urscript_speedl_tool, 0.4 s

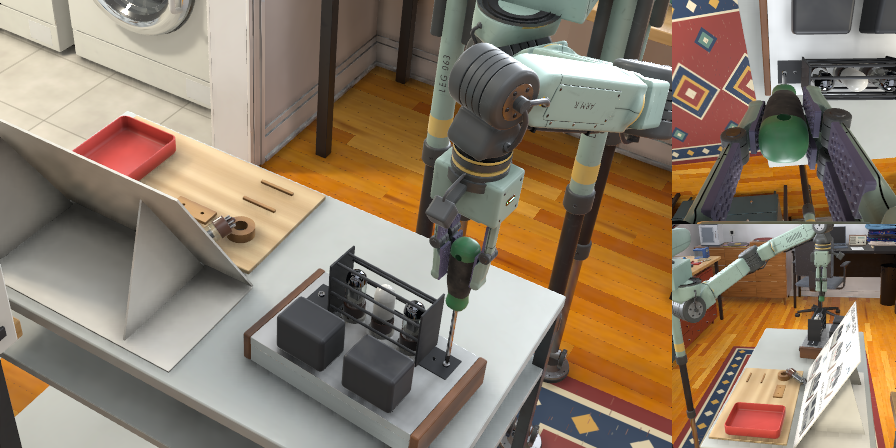R 183 809 877, 0 100 0, -79 0 61, 31. Base. Camera 1037, 3 65 76, 100 -4 0

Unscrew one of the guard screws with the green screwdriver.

speedl(in_tool([-0.002, 0.004, 0.000, 0.00, -0.01, 2.21]), a=5)
rq_move(215)
set_base([0.000, 0.000, 0.000])
